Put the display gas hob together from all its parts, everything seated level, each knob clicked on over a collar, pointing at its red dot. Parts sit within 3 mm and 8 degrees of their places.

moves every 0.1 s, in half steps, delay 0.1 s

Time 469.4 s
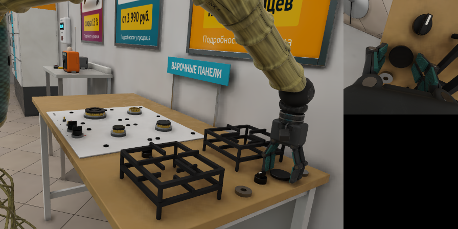C514 R585582427500600500436500577072e497463371

R499500502500500500460
R499500502500500500460
R499498502500500500460
R500498500500500500490
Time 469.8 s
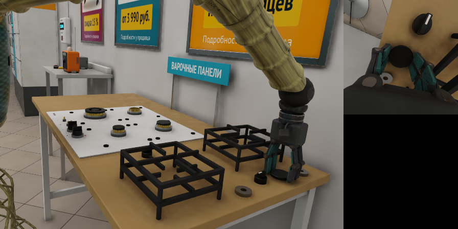C514 R585582427500600500436500576057e497464371

R498498499500500500490
R497498501500502500490
R499498502
hold
hold
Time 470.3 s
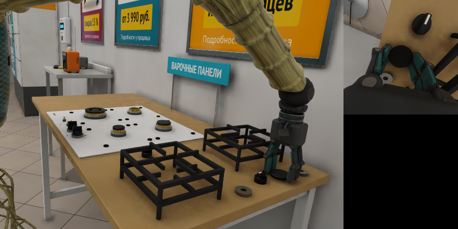C514 R585582427500600500436500577057e497463371

hold
R498486499
R498468499
R499440502
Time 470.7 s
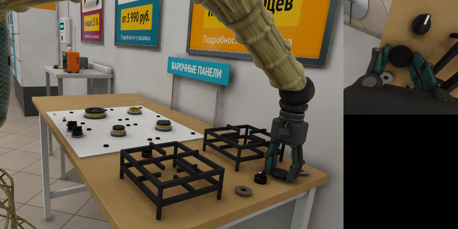C514 R585578426500600500436500577057e497461370

R496416503e487458487
R489402513e483450485
R479404525e480446490
R460426549e482446504
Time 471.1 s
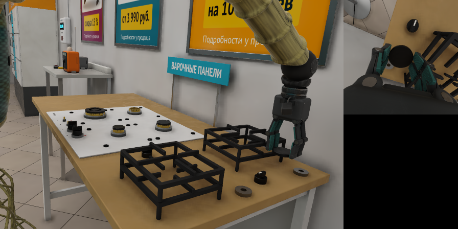C514 R583560429501600500436500577057e493451367

R443450570e487452518
R434472583e491460527
R433486585e494468530
R431496584e496472538
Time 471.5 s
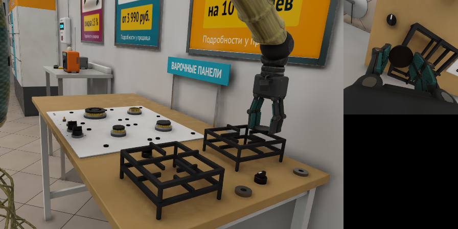C514 R570553446501600500436501577057e490441372

R430504586e497476541
R430504586e497478546
R430504586e498482548
R430506586e497484550
